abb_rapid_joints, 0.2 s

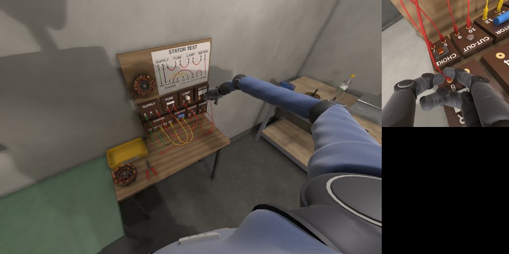R joints 58 59 -63 86 -40 -21 28, 997 -487 279, 70 13 -71, 21 91 37, 0, tips 0 -13 169, 15 5 173, -15 -25 120. Torso joints 933. Base. Head -20 45. Camera 134 -37 931, 66 -23 -72, -34 -94 0
MoveAbsJ [57.5,58.7,-62.9,86.3,-39.8,-20.6,28.1], vmax, fine, tool0;
g_MoveTo 0.0;
Set_thumb [0.0,-13.3,168.8];
Set_index [15.2,4.9,173.2];
Set_middle [-15.2,-25.1,119.6];
Set_torso [933.3];
Set_base [0.0,0.0,0.0];
Set_head [-19.6,45.4];

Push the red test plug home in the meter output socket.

g_MoveTo 0.4;
Set_thumb [0.0,-3.4,162.7];
Set_index [15.2,-10.6,163.2];
Set_middle [-15.2,-25.3,120.0];
